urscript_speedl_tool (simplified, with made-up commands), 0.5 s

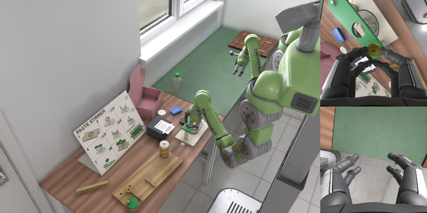R 501 1005 1491, -7 94 33, 28 -30 91, 66, tips 19 -41 147, 18 41 147, -18 41 147, -18 -41 146. L 170 1119 1115, -16 94 29, 19 32 -93, 24, tips 18 20 147, 18 -20 147, -18 -11 144, -18 11 144. Base. Camera 1275, 0 67 75, 100 0 0

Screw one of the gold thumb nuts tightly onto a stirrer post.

right: speedl(in_tool([0.000, 0.001, 0.001, 0.00, 0.00, 0.00]), a=5)
right: rq_move(121)
right: set_thumb([0.000, 0.000, 0.000])
right: set_index([0.000, 0.000, 0.000])
right: set_middle([0.000, 0.000, 0.000])
right: set_ring([0.000, 0.000, 0.000])
left: speedl(in_tool([0.150, -0.153, 0.053, -0.46, 0.08, -0.48]), a=5)
left: rq_move(238)
left: set_thumb([0.000, -0.009, -0.003])
left: set_index([0.000, 0.013, -0.006])
left: set_middle([0.000, 0.011, -0.005])
left: set_ring([0.000, -0.011, -0.005])
set_base([0.000, 0.000, 0.000])
